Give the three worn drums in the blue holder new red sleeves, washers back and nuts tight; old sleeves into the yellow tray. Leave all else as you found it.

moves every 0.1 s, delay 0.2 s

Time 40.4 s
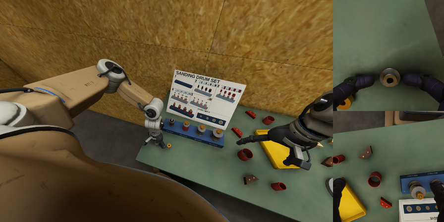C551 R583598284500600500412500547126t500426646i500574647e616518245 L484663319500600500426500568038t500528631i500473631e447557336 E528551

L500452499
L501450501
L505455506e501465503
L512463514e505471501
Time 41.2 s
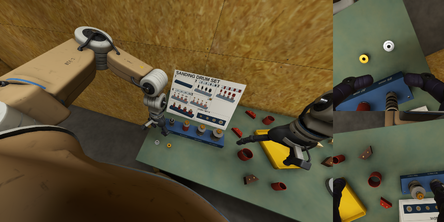C551 R583598284500600500412500547126t500426646i500574647e616518245 L489632326500600500426500568041t500529631i500471631e446535339 E528551

L527499531
L521502525
L514511517
L507521509
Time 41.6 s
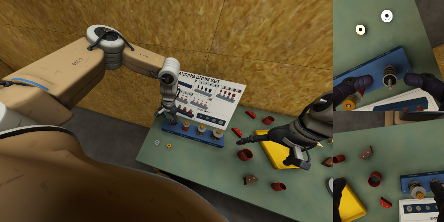C551 R583599284500600500412500547126t500426646i500574647e616518245 L502631340499600499426500568041t500529631i500471631e455535337 E528551

L502527503
L500527500
L499522499
L499517498
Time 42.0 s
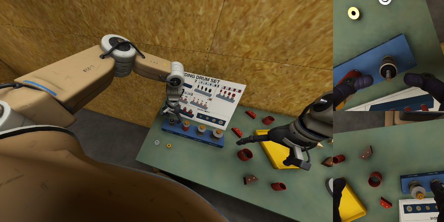C551 R583599284500600500412500547126t500426646i500574647e616518245 L506637345499600499426500568041t500529631i500471631e462541335 E528551

L499511499
hold
hold
hold
